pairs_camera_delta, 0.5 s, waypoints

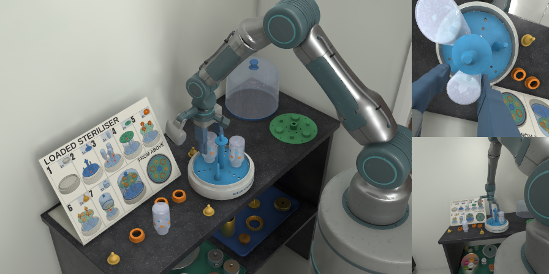R -6 36 1756, 1 76 65, -69 47 -54, 59. Base. Camera 2101, -1 -76 -65

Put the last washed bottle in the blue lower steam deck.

position x=-13 y=-40 z=-62 rotation rx=+0.0 ry=+0.0 rz=+0.1 | base forward=+0 left=+0 turn_left=+0.0
